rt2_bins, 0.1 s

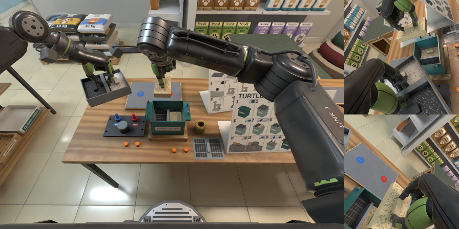R 526 38 331, 0 -11 -99, 100 1 -1, 20, tips 16 23 124, 15 69 125, 6 45 64, -10 43 56, -22 42 51. L 514 246 331, -1 0 -100, -50 87 1, 7, tips 15 -35 124, 24 -57 125, 7 -57 125, -10 -43 56, -22 -42 51. Base. Head 0 52. Camera 99 5 677, 61 0 -79, 0 -100 0

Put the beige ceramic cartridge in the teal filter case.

0 128 127 128 128 128 128 244 128 128 128 128 128 128 128 128 128 128 128 128 128 128 128 128 127 128 128 128 128 255 128 128 128 128 128 128 128 128 128 128 128 128 128 128 128 128 128 128 128 128
